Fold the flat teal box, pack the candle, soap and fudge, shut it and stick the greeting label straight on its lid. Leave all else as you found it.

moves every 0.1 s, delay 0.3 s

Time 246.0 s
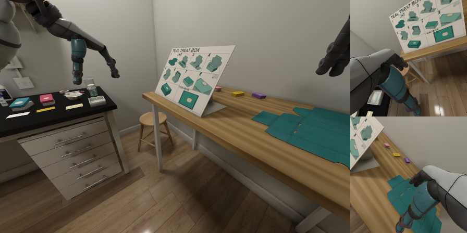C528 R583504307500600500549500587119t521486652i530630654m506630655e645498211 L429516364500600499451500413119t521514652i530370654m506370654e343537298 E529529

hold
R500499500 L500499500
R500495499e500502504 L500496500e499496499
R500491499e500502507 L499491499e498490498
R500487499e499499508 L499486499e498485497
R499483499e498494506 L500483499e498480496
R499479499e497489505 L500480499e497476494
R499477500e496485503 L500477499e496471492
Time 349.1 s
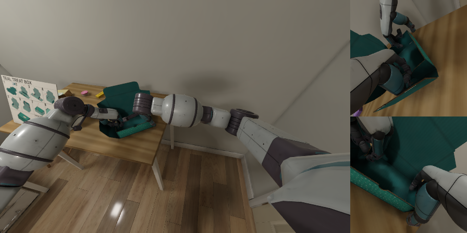C545 R460633376516598507459500591047t501512651i522603653m509556594e576598339 L408636367490598519412500452000t527431637i534413654m508446593e368600241 E476546

R504530500t500501500
R504532500
R504533500
R504534500
R504535500
R504536500
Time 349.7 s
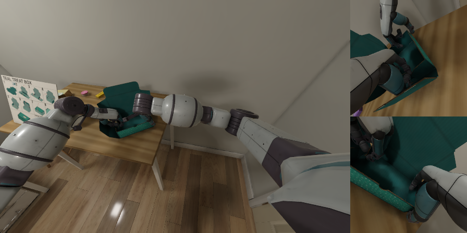C545 R460633376516598508459499591042t502517651i522603653m509556594e576598339 L408636367490598519412500452000t527431637i534413654m508446593e368600241 E476546

hold
hold
R505529500
R505522500
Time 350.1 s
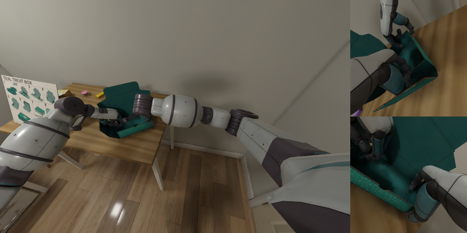C545 R460633376516598509459498591042t502517651i522603653m510556594e576598339 L408636367490598518412500452000t527431637i534413654m508446593e367601241 E476546

R504515500m499499500
R504510500
R503507500
R502506500493500500500
R502504500494500502500
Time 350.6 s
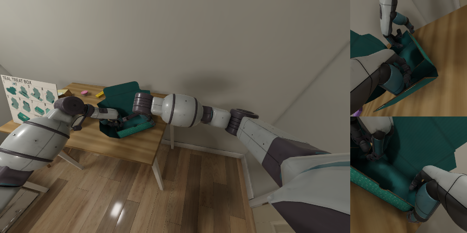C545 R461632375517598505459502591042t502517651i522603653m509556595e576597338 L409636366490598519412500452000t527431637i534413654m508446592e368600240 E476546

R502502500495500503500
R502501500496500504500e507498499
R501501500496500504500i499500500
R501500501496500504500
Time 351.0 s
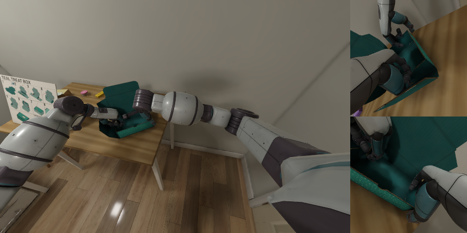C545 R462631374515599500459506591042t502517651i522603653m508556595e577597338 L409636366490598519412500452000t527432637i534413654m508446592e368600240 E476546

R500500501497500504500
hold
hold
hold
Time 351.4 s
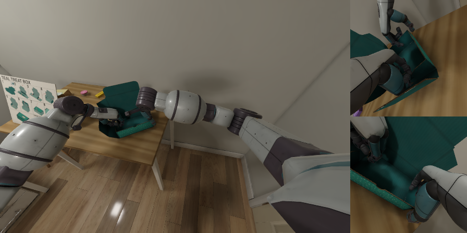C545 R462631374510599496458508590042t502517651i522603653m508556595e580597337 L408636366490598518412500452000t527431637i534413654m508446592e368600240 E476546

hold
R501502500
R502501499
R501501499
hold
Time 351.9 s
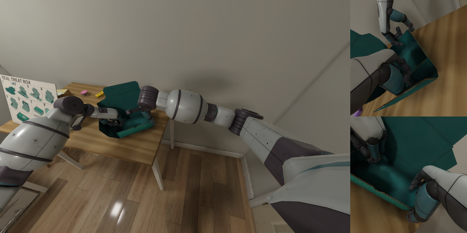C545 R462631374509600496458508590042t502517651i522603653m508556595e580597337 L408636366490598518412500452000t527431637i534413654m508445592e368600240 E476546

hold
hold
R499501500
R498501499
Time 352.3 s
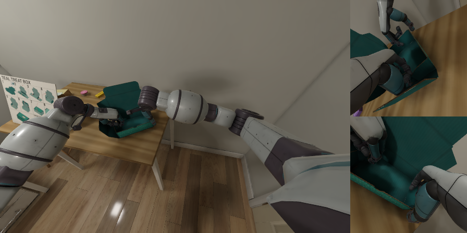C545 R462631374509600496458508590042t502517651i522604653m508556595e580597337 L408636366490598519412500452000t527431637i534413654m508445592e368600240 E476546

hold
R499502500
hold
hold
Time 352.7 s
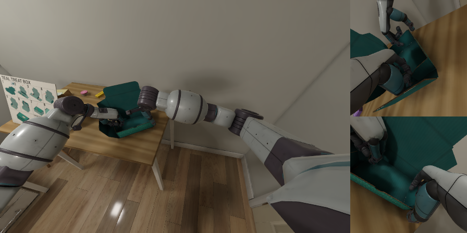C545 R461631373509600496458508590042t502517651i522604653m508556595e580597337 L408636366490598519412500452000t527431637i534413654m508445592e368600240 E476546

hold
R500502501501501500500
R501502502503501500500
R501503503504500499500
R501503503504500499500
R501502503504500499500
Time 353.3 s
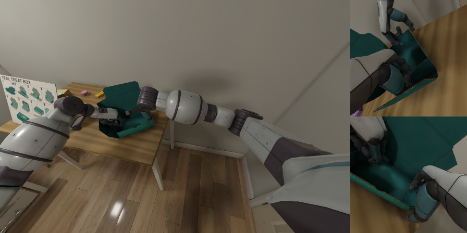C545 R462631374509600498459505591042t502517651i522603653m508556595e580598337 L409636366490598519412500452000t527431637i534413654m508445592e368600240 E476546

R502502503504501499500
hold
R500502501501500500500
hold
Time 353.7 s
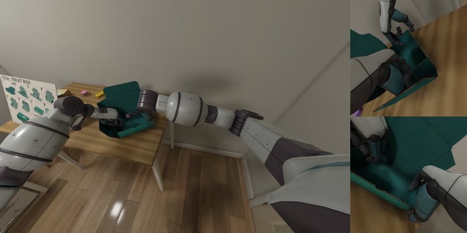C545 R462631375510599503459501591042t502517651i522603653m508556595e580598336 L408636366490598519412500452000t527431637i534413654m508445592e368600240 E476546

R500501500
hold
hold
hold
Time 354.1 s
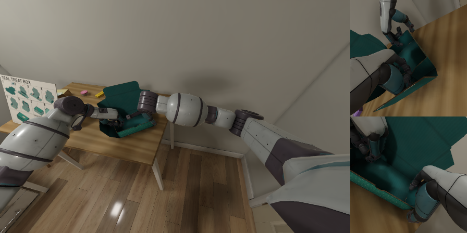C545 R462631375510599504458500591042t502517651i522603653m508556595e581598336 L409636366490598519412500452000t527431637i534413654m508445592e368600240 E476546

R500500501
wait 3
R500502501
R500504501 L499504501
R500505501 L499503501
R500506500500501499500
R500509500
R500511500500500498500
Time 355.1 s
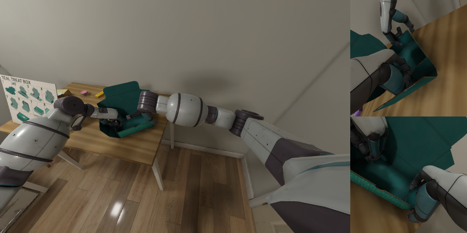C545 R462632375510599505458500591042t502517651i522603653m509556594e581598336 L408636366490598519412500452000t527431637i534413654m508445592e368600240 E476546

R501511500i500501500
hold
hold
R501511500497498502500 L499502502
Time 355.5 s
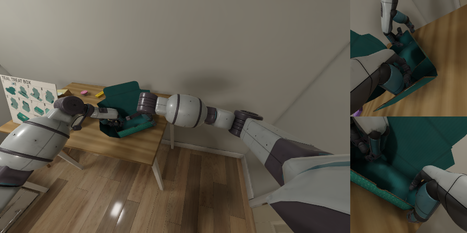C545 R462633375511599506459499591042t502517651i522603653m509556594e580599336 L408636367490598518412500452000t527431637i534413654m508445592e368600240 E476546

R501511500496497504500 L499501502
R501511500496497503500
L499501502
hold
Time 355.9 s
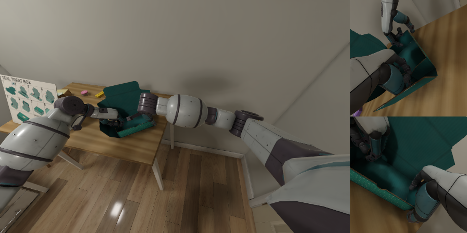C545 R462633376508599506457498590042t502517651i522603653m509555593e582599336 L408636367490598518412500452000t527431638i534413654m508445593e368600240 E476546

hold
Lt499504503i500492501
Lt499506504i500490501
Lt498507505i499490501
L499504502t499502501i500491500
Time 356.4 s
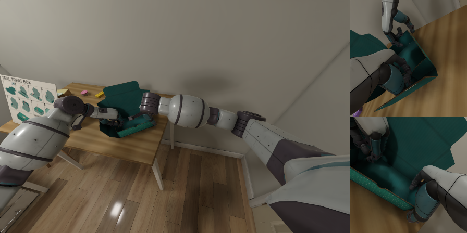C545 R462633375507600506456497590042t502517651i522604653m509555593e583599335 L408636367490598518412500452000t527431638i534413654m508445593e368600240 E476546

Lt500498499i501493500
Lt501496497i502493499
Li502494499
Lt500499499i501495499
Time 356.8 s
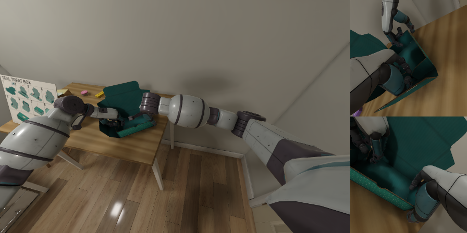C545 R462633375507600506456497590042t502517651i522604653m509555593e583599335 L408636367490598518412499452000t526437641i534400655m508446592e368600241 E476546

Lt500501501
Lt501500501
hold
Lt500501501
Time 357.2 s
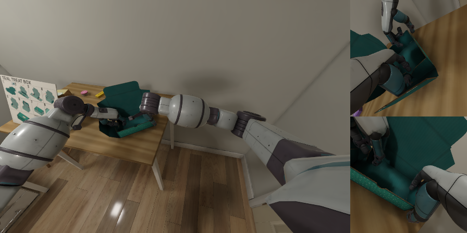C545 R462633375507600506456497590042t502517651i522604653m509555593e583599335 L408636367490598518412499452000t526434639i536392654m508446592e368600241 E476546

Lt499500500
L500494501
L501477501
R501511499495499502500 L502461501
R501511499493499507500 L503454501e492480508
R501510499491498510500 L503465500t501492497i498500500
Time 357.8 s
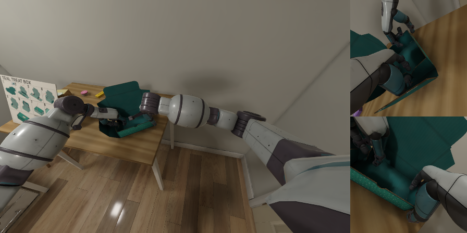C545 R462633375507600506456497590042t502517651i522604653m509555593e583599335 L408634367490598518412499452000t526434640i536392653m508446593e367599241 E476546

R501510500490498512500 L501482501t499492497i496500501
R500510500491499510500e516504493 Lt499492497i496500501
R500511500 Lt500492497i497500501
Lt501492496
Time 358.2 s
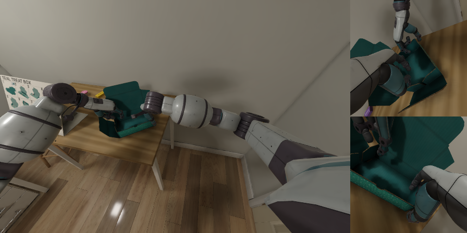C545 R461633375496600501454497589042t502517651i522604653m509556593e588600333 L409618367489598518412499452000t527430639i534392654m508446593e365593244 E476546

Lt502490494i499500500
Lt502490493
hold
Lt500496497
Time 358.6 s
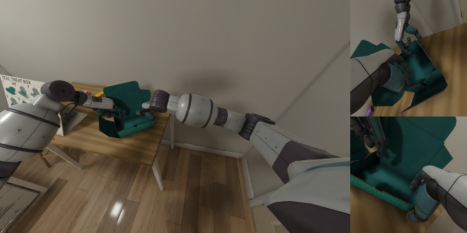C545 R461632375489599498454497589042t502517651i522604653m509555593e591600332 L409618366490598518412499452000t527420635i531392655m508445593e365593244 E476546

L500501501t499499499
L500500500
Lt499499499
hold
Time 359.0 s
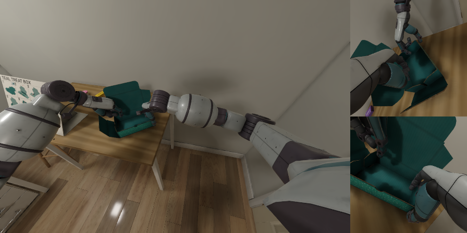C545 R461632375489599498454497589042t502517651i522604653m509555593e591600332 L409618366490598518412499452000t528414630i530392655m508445593e365593244 E476546

hold
L496498497499494497500t500516504i497511495
R500512500496500500500 L493495491497488495500t499551504i496520482
R500511499493500504500 L489491484495482493500t497555503i497513482
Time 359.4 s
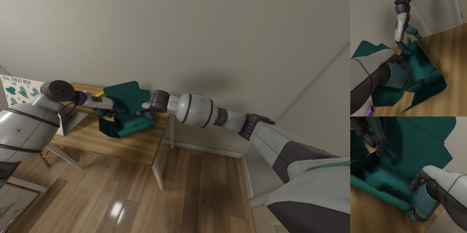C545 R461632375489599498454497589042t502517651i522604653m509555593e591600332 L409617366490598518412499452000t528415630i530392655m508445593e365593244 E476546

R500511499491499509500 L487488481493478492500t497542504i496499492
R500510500489499512500 L486487480493476491500t499525507i496492505
R500510500489499512500 L486487480493475491500t499517512i496491512
R500511500490500510500 L486487479493476491500t496514514i498495513
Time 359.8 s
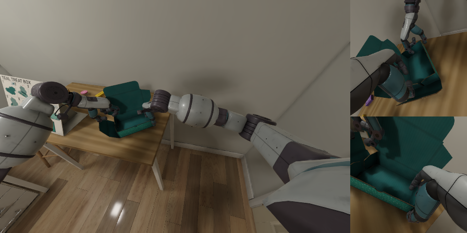C545 R461631375480598493454497589042t502517651i522604653m509555593e594601330 L405613359496600508428503430025t525471637i525406639m508446593e361593237 E476546

R499512499492500508500 L486488480493476490500t496508510
R499512499493500505500 L487491481494476490500i500498504
L487493484495475489500
L489497487496476489500
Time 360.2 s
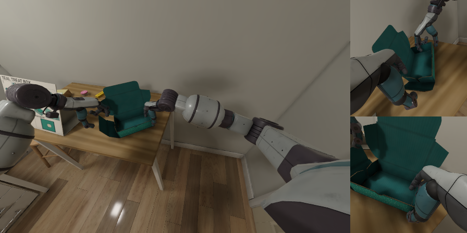C545 R460631375468594487454497589042t502517651i522604653m508555594e599603327 L401608351506600501452503412045t522487651i522398653m508446593e357592226 E476546

L490500491498476488500t500501500e495501473
L491503493500476488500t500501500
L492505494500476488500
L493506495501477488500
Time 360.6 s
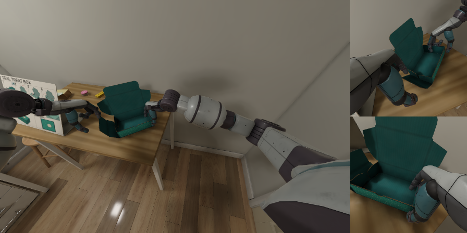C545 R460630374466593486455497589042t502517651i522604653m508555594e600603326 L397605345521598500485503401046t521487653i522397654m508446593e354592216 E476546

L493506496501476487500
L493508495501476487500
L494511495501477488500
L497524497501481491500
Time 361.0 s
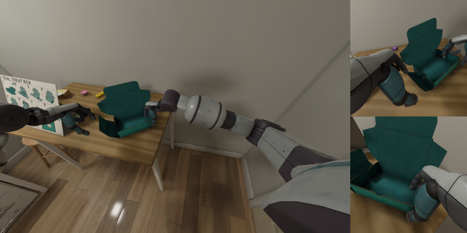C545 R460631374466593486455497589042t502517651i522604653m508555594e599603326 L395607342536593511519504402046t521488653i522397654m508446593e355595205 E476546

L500536500501486494500
L502540503500493496500
L502534504
L502520503
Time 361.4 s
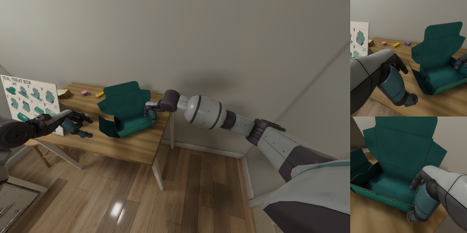C545 R460631375466593486455497589042t502517651i522604653m508555594e599603326 L394615341544587523545501411046t521488653i522397654m508446593e358602197 E476546

L501509502
hold
hold
L499502501
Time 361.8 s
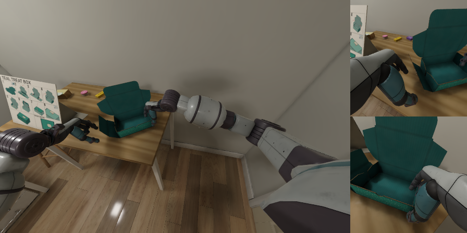C545 R460631374466593486455497589042t502517651i522604653m508555594e599603326 L395623341544586524547500412046t521488653i522397654m508446593e361606195 E476546

L502501503
L506501506
L512500510500501499500
L516500512
L518499513501501498500
L519498513502501496500
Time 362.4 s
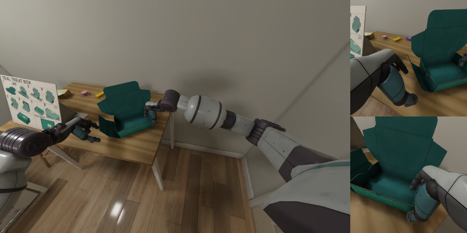C545 R460631375466593486455497589042t502517651i522604653m508555594e599603326 L397623343545586524547500412046t521488653i522397654m508446593e362607198 E476546

L518496512504501493500
L518495511505501491500
L517496511506500488500
L518498511507500486500
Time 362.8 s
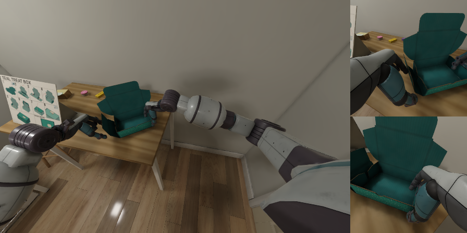C545 R460631374466593486455497589042t502517651i522604653m508555594e599603326 L406621348551582526545500411046t521488653i522397654m508446593e365611202 E476546

L518502511508500484500
L518505511508500483500
L516511510508500483500
L515515510508500483500
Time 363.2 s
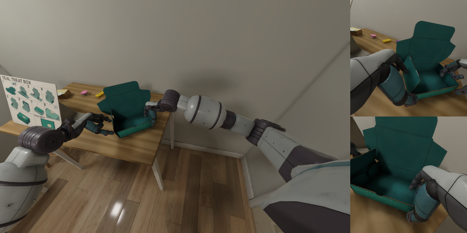C545 R460631374466593486455497589042t502517651i522604653m508555594e599603326 L413619352563570533545501411046t521488653i522397654m508446593e370617202 E476546

L512520508506500488500
L510523507i499499501
L507520505498500504500
L504513504494500511500
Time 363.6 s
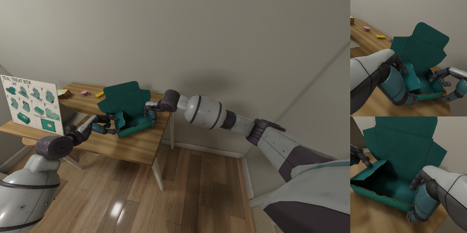C545 R460631375466593486455497589042t502517651i522604653m508555594e600603326 L421624355577551539545500411046t521488653i522397654m508446593e378625200 E476546

L500506503492499516500
L500506502490500518500
L500505502490500519500i500500499
L500505502490500519500
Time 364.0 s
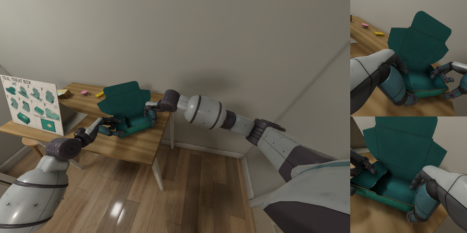C545 R460631375466593486455497589042t502517651i522604653m508555594e599603326 L422629356568564536546501411047t521488653i521396655m508446593e379626203 E476546

L500505502490500518500e491488523
L500505502490500518500
L500505502490500518500
L500505502490500518500
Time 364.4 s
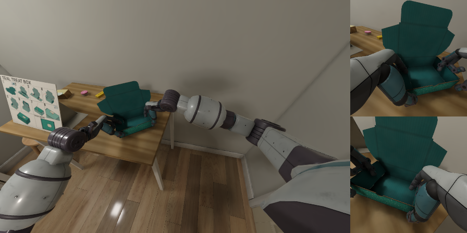C545 R460631375466593486455497589042t502517651i522604653m508555594e599603326 L421631356551582527545501411047t521488653i521396654m508446593e376622211 E476546

L500506502491500516500
L499506502492500514500m500500501
L499505502494500509500
hold
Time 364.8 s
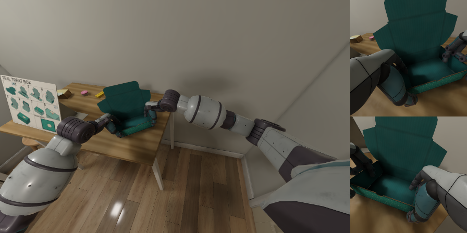C545 R460631375466593486455497589042t502517651i522604653m508555594e599603326 L420632355530594516545501411047t521488653i521396654m508446592e374618221 E476546

hold
L499504502499500500500
hold
Li499500500
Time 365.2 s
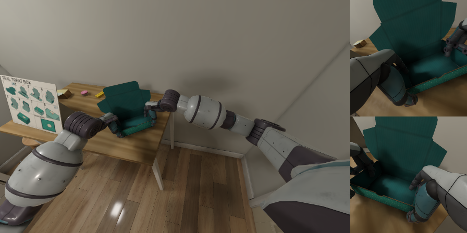C545 R460631375466593486454497589042t502517651i522604653m508555594e599603326 L420633355521597512545501411046t521488653i522396654m509446593e374616225 E476546

L499505502499500500500
L499508502497501503500
L499511501495501507500
L499511501494501510500i498500500
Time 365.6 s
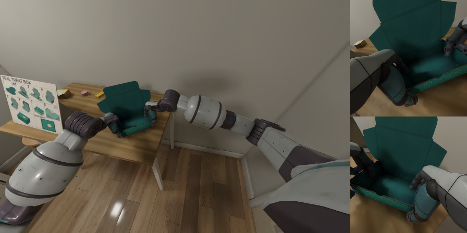C545 R460631375466593486454497589042t502517651i522604653m508555594e599603326 L420633355521597512545501411046t521488653i522396654m509446593e374616225 E476546

L499509501493501511500
L499507502493500510500m500500502
L499508502494500509500i499500500
L499508502495500507500m500499503
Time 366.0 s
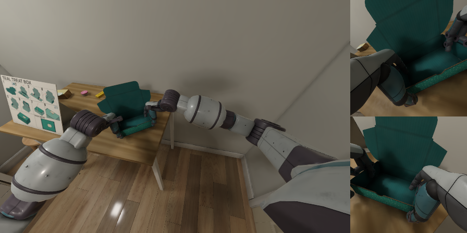C545 R460631375466593486454497589042t502517651i522604653m508555594e599603326 L419634355506600505543502410046t521488653i521396654m509446592e374615230 E476546

L499508501495500506500
Li498499500
hold
L499507502
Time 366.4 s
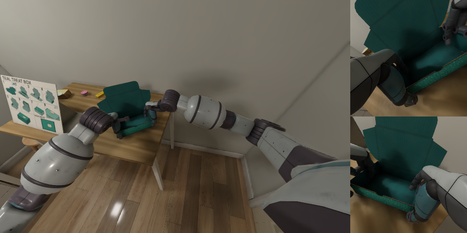C545 R460631375466593486454497589042t502517651i522604653m508555594e599603326 L418634354495600500543502410046t521488653i523396654m509446592e375613235 E476546

Lm499499503
Li496500500
L499506502498498500500
L500503502497498499500
L500500502497498499500
L501499502497498501500i495500499
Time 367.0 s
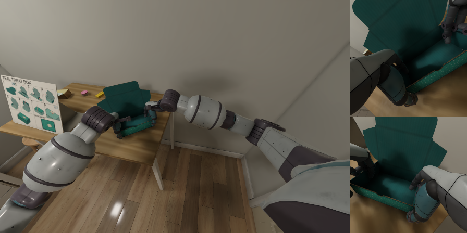C545 R460631375466593486454497589042t502517651i522604653m508555594e599603326 L419634354495600499543502410046t521488653i523396655m508446593e375613235 E476546

L500499502497499503500
L500500503497499506500
L499501502497499505500
Li498500499m501500500
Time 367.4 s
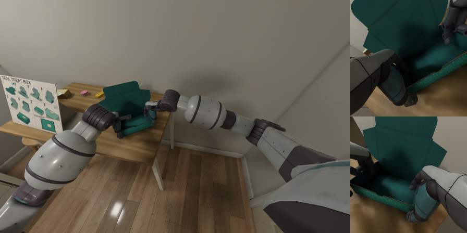C545 R460631374466593486454497589042t502517651i522604653m508555594e599603326 L419633354495600496544499410047t521488653i520396654m508445594e376612238 E476546

L498501501499499501500
hold
Lm500500499
hold
